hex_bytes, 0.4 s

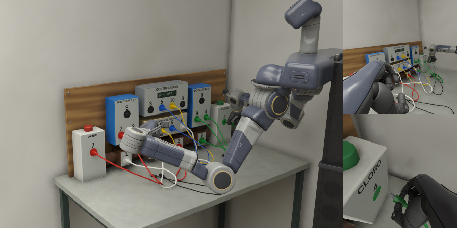R 338 650 2183, -38 89 26, 78 15 61, 1, tips 20 36 106, 18 59 108, 6 46 62, -10 43 56, -22 42 50. L -24 475 1406, 49 66 57, 22 54 -81, 13, tips 17 -27 106, 17 -67 107, 6 -43 74, -10 -40 66, -22 -39 60. Base. Camera 769, 0 26 97, 100 -1 0

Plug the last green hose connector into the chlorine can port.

852801846800800800FFF7E87B38537EC83A8468008077F380180E7EF800800800800800800800800800DDD800800800800800800800800800800800800800800800800800800
